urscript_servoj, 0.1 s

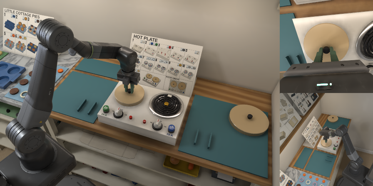R joints 5 41 78 0 61 -22, 592 -109 113, 0 0 -100, 30 -95 0, 23. Torso joints 480. Base. Camera -97 -736 1019, 55 44 -71, 62 -78 -1
servoj([0.0822, 0.7225, 1.3559, 0.0004, 1.0620, -0.3840])
rq_move(203)
set_torso([0.480])
set_base([0.000, 0.000, 0.0000])

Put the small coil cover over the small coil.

servoj([0.0823, 0.7214, 1.3549, 0.0007, 1.0643, -0.3842])
rq_move(177)
set_base([0.000, 0.000, 0.0001])
